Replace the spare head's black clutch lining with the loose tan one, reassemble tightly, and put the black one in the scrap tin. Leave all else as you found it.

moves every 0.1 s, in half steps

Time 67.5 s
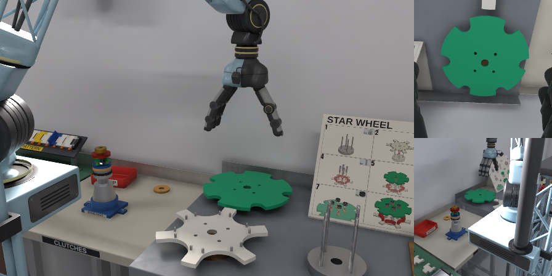C518 R524571503500600500408500539152t500408676i530590678m500590678r470590678e441443449

hold
B496500500
B486500500
B472500500
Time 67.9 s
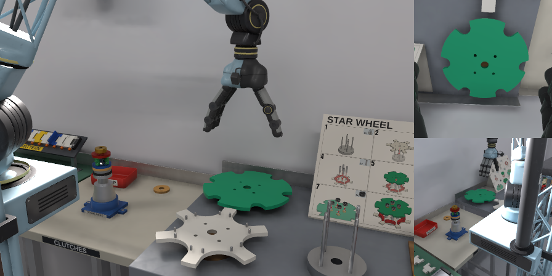C518 R523571502499600500408500539152t500408676i530590678m500590678r470590678e440443447

B458500500
B447500500
B439500501
B435500501
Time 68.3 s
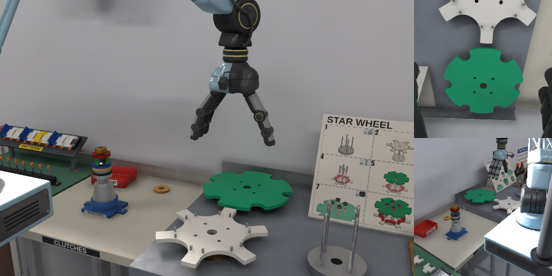C518 R515571483500600500408500539152t500408676i530590678m500590678r470590678e432443428

B435500501
B438500500
B446500500
B456500500
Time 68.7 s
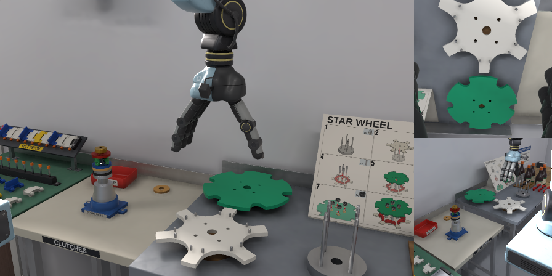C518 R504571458500600501408500539152t500408676i530590678m500590678r470590678e422443406

B469500500
B484500500
hold
hold
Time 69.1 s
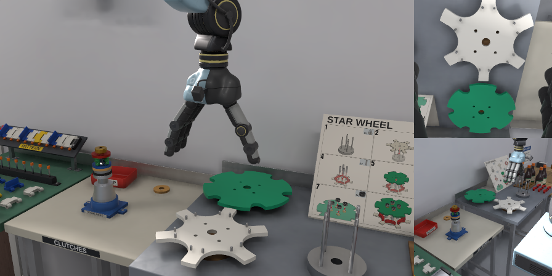C518 R502571453500600501408500539152t500408676i530590678m500590678r470590678e419443398

hold
hold
Ri500501500r500501500
Ri500508497r500508497
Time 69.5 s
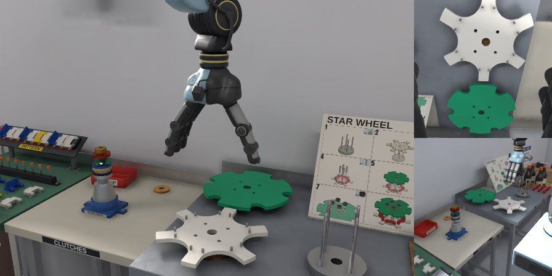C518 R502571453500600500408500539152t500408676i530591678m500590678r470591678e419443398

Ri500517491r500517491
Ri500528483r500528483
Ri500524485r500524485
Ri500518487r500518487
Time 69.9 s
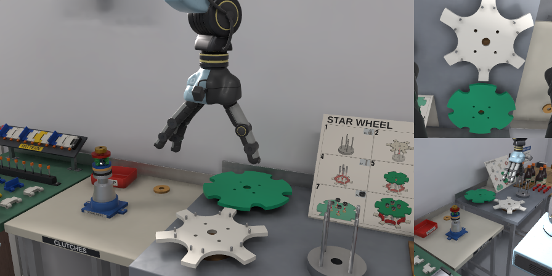C518 R502571453500600500408500539152t500407676i530616664m500590678r470616664e419443398

Ri500509492r500509492
hold
hold
R491502509500516500500t500503500m500498500
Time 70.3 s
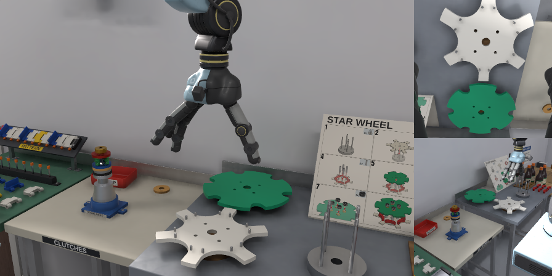C518 R502571453500600500408500539152t500407676i530624657m500590678r470624657e419443398

R479504521499534498500t500506500m500494500
R467508537499554498500t500509500m500491500
R460510545500568500500t500510500m500490500
R457512548500578500500t500510499m500490499
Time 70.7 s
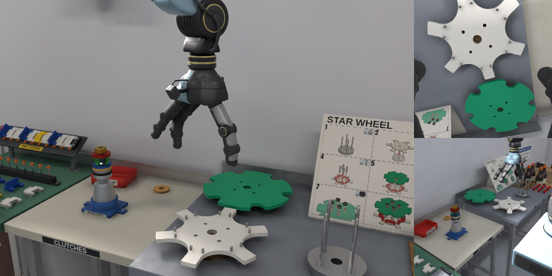C518 R495573461500600500431500573138t500418676i530624657m500579679r470624657e416442403

R456512546500578500500t500509499m500490499
R456510546500578500500t500507500m500490500
R456510546502578499500t500506500m500489500
R457512548502576499500t500506500m500489500
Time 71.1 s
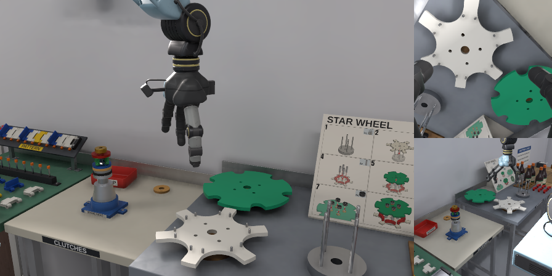C518 R487575469500600500473500596120t500425676i530624657m500568678r470624657e412441409

R457512548502576499500t500507500m500488500
R457510548501578502500t500508500m500489500
R456510546501578502500t500508500m500488500
R456512546500576500500t500509500m500488500
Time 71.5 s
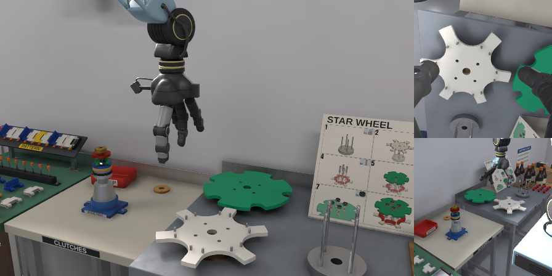C518 R479577478500600500528500596098t500433676i530624657m500555678r470624657e409441415

R456512546502576499500t500509500m500488500
R457512548502578499500t500509500m500488500
R457510548500578500500t500509500m500488500
R457510548500576500500t500509500m500490500
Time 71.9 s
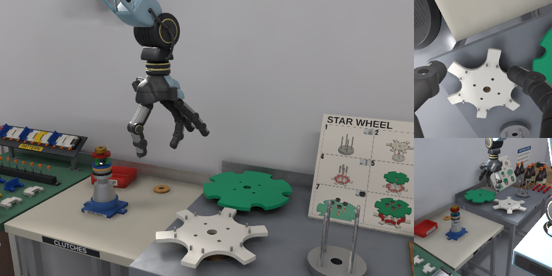C518 R468580489500600499578500562072t500444676i530624657m500539678r470624657e405441421

R457510548503576501500t500509500m500495500
R456512546503578501500t500510500m500497500
R456512546500578500500t500511500e488504526
R455512549500576500500t500512500
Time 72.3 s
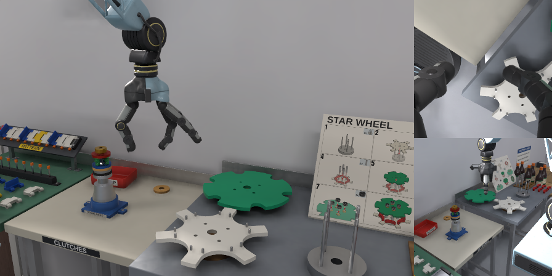C518 R459582499500600500599500512057t500454676i530624657m500535678r470624657e402442427

R457510548502576499500t500501500m500498500
R457510548502578499500t500507498i500498502m500486497r500498502
R456512546500578500500t500502499i500500501m500499500r500500501
R457512548500578500500t500505500
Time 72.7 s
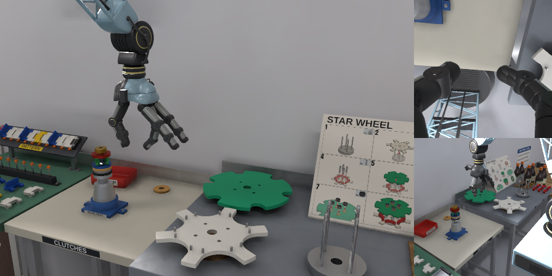C518 R452584507500600500594500465044t500460675i530624657m500527677r470624657e398443434

R455512549500578500500t500503500m500501500
R453510550503580501500t500503500m500504500
R453512550502580499500
R457512548502582499500m500503501
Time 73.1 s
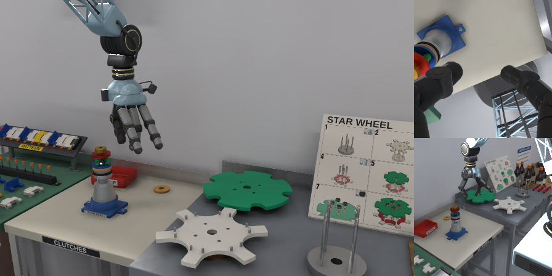C518 R441587518500600500555500416047t500463676i530624657m500533677r470624657e393445441

R455512549500580500500
R455512549501580502500
R455512549500580500500
R453512550502582499500
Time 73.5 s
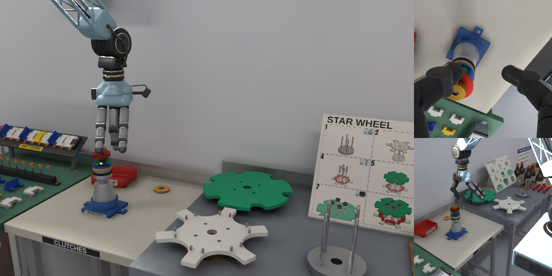C518 R432589528500600500500500400048t500463676i530624657m500534678r470624657e386447450

R454512547502578499500
R463510538500564500500e460514536
R476506528500546500500e458514532
R487502515500524500500e470508520
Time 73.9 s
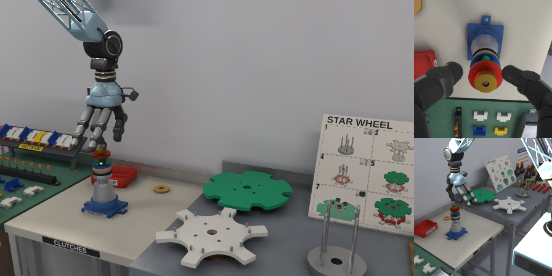C518 R425591535500600500460500408048t500463676i530624657m500534678r470624657e378450457

R496500504e487502506
hold
hold
R497502499t500500501
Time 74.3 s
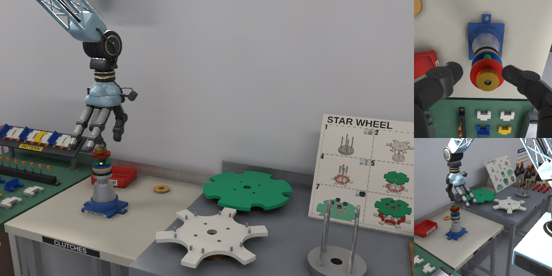C518 R425591536500600500459500409048t500463676i530624657m500534678r470624657e376451458

R487504502t500501500m500498499e485502505
R477508503t500504499i500499501m500493498r500499501e470504511
R462514505t500501500i500500499m500499500r500500499e458506514
R459520503m500502500e458508514
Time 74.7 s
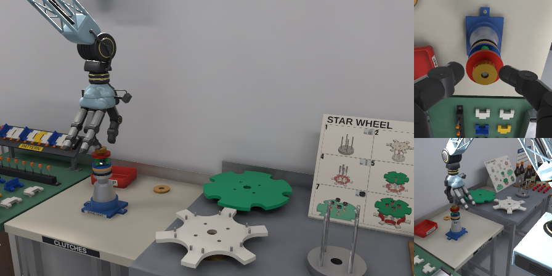C518 R420593536500600500459500409043t500465675i530623658m500530677r470623658e372451460

R472524503m500504501r500501499e468512516
R487524502t500501500m500499500r500503497e479512517
R500516500t500505500m500494500e485510514
Rt500508500m500490500e485506510
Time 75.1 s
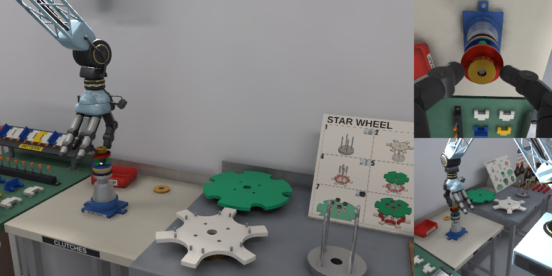C518 R417597536500600500459500409043t500465676i530619662m500531678r470621660e366454463

Rt500511500m500490500
Rt500503500i500505496m500497500r500503497e487502504
R500500500t500508497i500502498m500489496r500501499
Rt500514495i500499501m500479491r500498502
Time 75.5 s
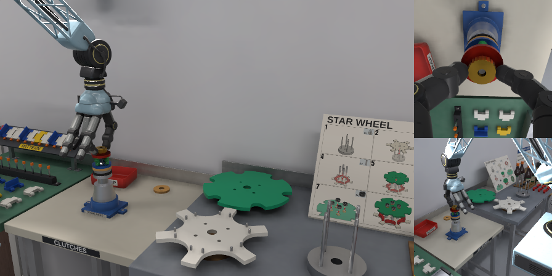C518 R417597536500600500459500409031t500470676i530620661m500525678r470619662e364454464

Rt500518493i500494505m500473488r500495504
Ri500493505m500474490r500493505
Rt500519493i500493505m500473489r500492506
Rt500519494i500494504r500493505
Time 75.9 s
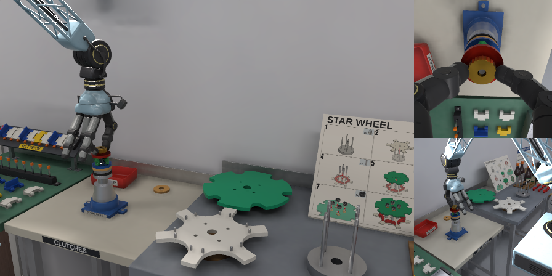C518 R417597536500600500459500409030t500471675i530612667m500524677r470613667e364455464

Ri500493505r500493505
R499496498i500493505r500496503
hold
Ri500500499r500500499
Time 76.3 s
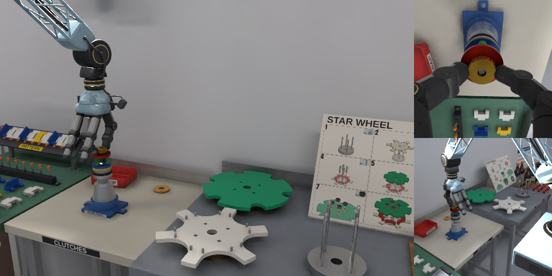C518 R417597536500600500459500409030t500471675i530606672m500524677r470607671e364454464

hold
hold
R502498499500458500500
R502498499500418500500
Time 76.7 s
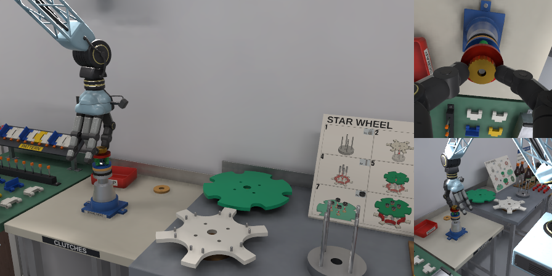C518 R417597536500600500476500403029t500472675i530602674m500524677r470602674e365454464

R502496499500396500500
R500496500500396500500
R497498499500396500500
R497498499500396500500
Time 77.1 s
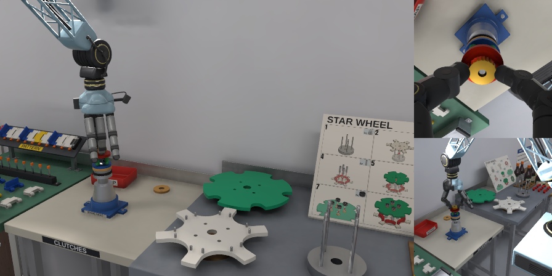C518 R417597536501600500538500407029t500472675i530602674m500524677r470602674e373452461

R497498499500394500500
R497498499500394500500
R497498499499396503500
R497498499498398501500
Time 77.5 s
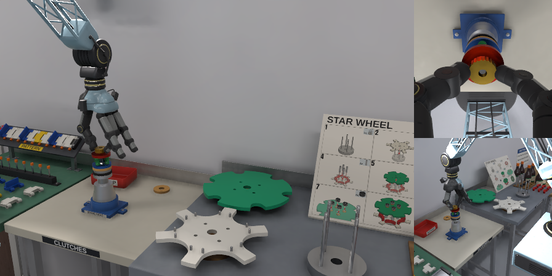C518 R418597536500600500594500465029t500472675i530602674m500524677r470602674e380451458

R497498499500400500500
R497498499500402500500
R497498499499402503500
R497498499498402501500
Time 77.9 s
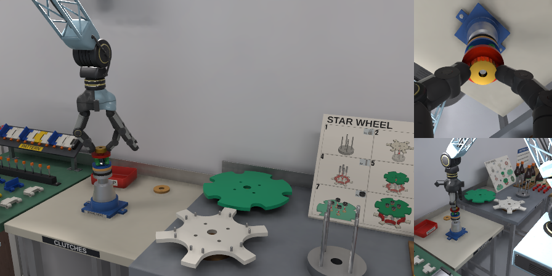C518 R418597536500600500594500534029t500473675i530602674m500525677r470602674e386450456

R497498499500400500500
R497498499500400500500
R497500499498402501500
R497500499498402501500
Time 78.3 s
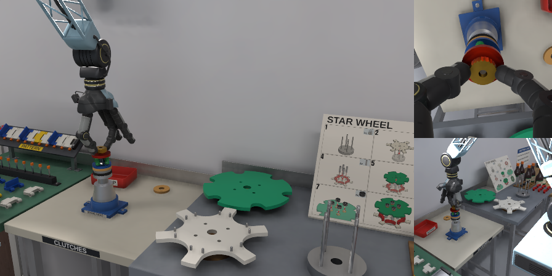C518 R417597537501600500551499586029t500473675i530602674m500525677r470602674e393450453

R497498499498400501500
R497500499498400501500
R497500499498398501500
R497500499498398501500
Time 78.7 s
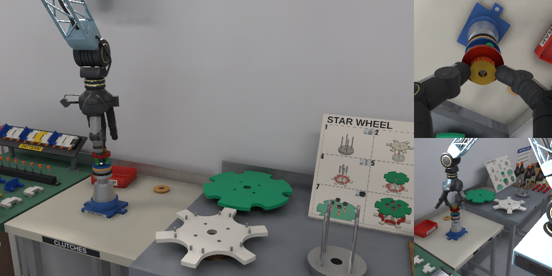C518 R417597537501600500481500598029t500473675i530602674m500525677r470602674e400451451

R499500498498396501500
R497500499498396501500e546508484
R497500499500398500500
R499500498500398500500
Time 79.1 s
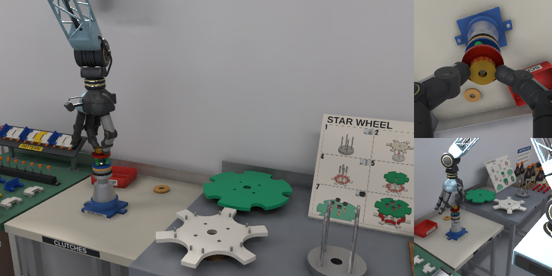C518 R417597537500600501421500561029t500472675i530602674m500524677r470602674e408453448

R499500498498398501500
R499500498498396501500
R499500498498396501500
R499500498500398500500t500516494i500506497m500475491r500506497
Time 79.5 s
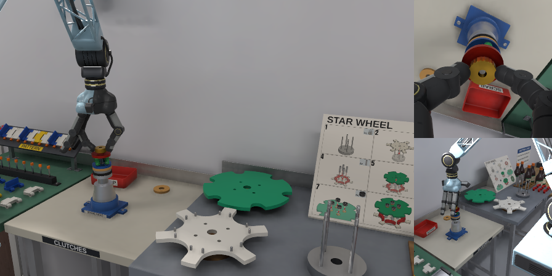C518 R417597536500600500400500492029t500472676i530602674m500524677r470602674e417455446

R499500498500428500500t500507498i500503499m500488497r500503499
R499500498500466500500t500500499i500499500m500500501r500499500
Rt500499500i500497502m500501500r500497502
hold
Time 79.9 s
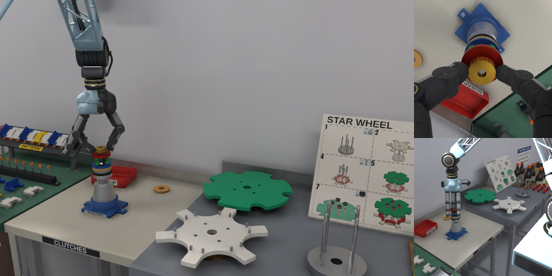C518 R417597536500600500405500469033t500470676i530600675m500526678r470600675e421456445

Rt500500499m500501499
Rt500499500i500506496m500502500r500506496
Rt500495500i500508495m500506500r500508495
Rt500493500i500513492m500507500r500513492
Rt500494500i500517488r500517488
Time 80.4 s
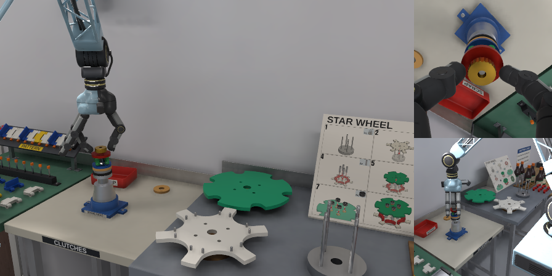C518 R417597536500600500405500469043t500465676i530609670m500532677r470609670e421456445

R500500500500506500500t500497500i500512491m500503500r500512491
R500500500500540500500i500506495r500506495
R500500500500578500500t500501500i500506495r500506495
R498498501500600500500i500507494r500507494
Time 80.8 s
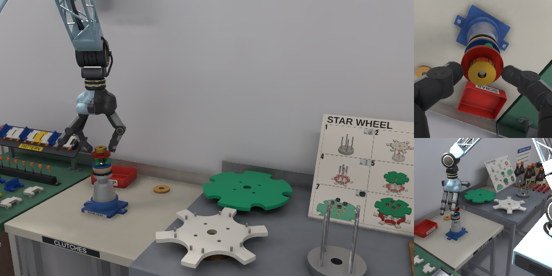C518 R417597536500600500400500495046t500464676i530618663m500533677r470618663e417455446

R500498500500602500500
R500500500500602500500i500503497r500503497
R500500500500602500500r500502498
R500500500500604500500i500502498r500503497
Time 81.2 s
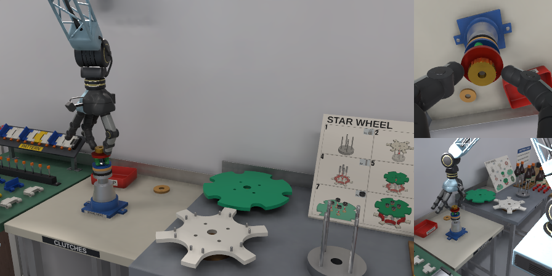C518 R417597536499600500428500570046t500464676i530622660m500533677r470622660e408453448

R502498499500604500500i500504496
R500498500500602500500i500504496
R500498500500602500500
R500500500500602500500i500504496
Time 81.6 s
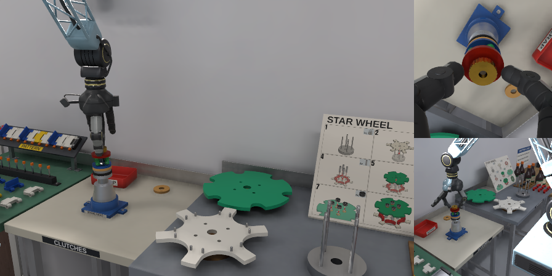C518 R417597536499600500493500600046t500464676i530622660m500533677r470622659e401451451

R500500500500602500500
R499500498500600500500
R497500499500598500500
R500500500500598500500
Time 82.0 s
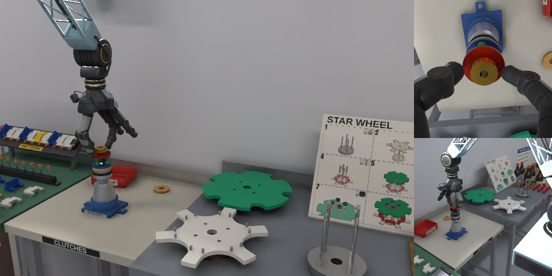C518 R417597536499600500560500580046t500464676i530622660m500533677r470622659e393451453

R500500500500598500500
R500500500499598498500
R500500500499598498500e471500510
R500500500500598500500
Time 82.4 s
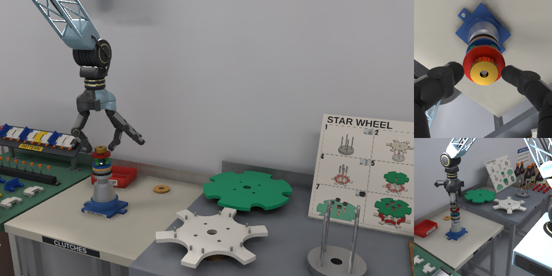C518 R417597536500600500597500523046t500464676i530622660m500533677r470622659e387451455

R500500500502598499500
R499500498500598500500
R497500499500598500500
R500500500500600500500
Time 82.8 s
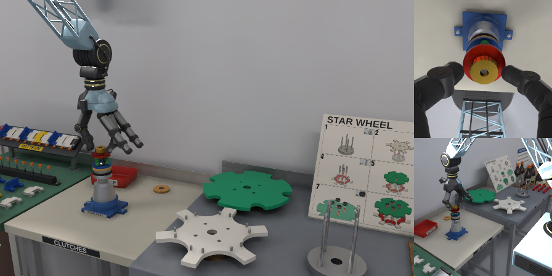C518 R417597536500600500589500455046t500464676i530622660m500533677r470622659e381451458

R500500500500602500500
R500500500500602500500
R503500501500602500500
R502500499500602500500
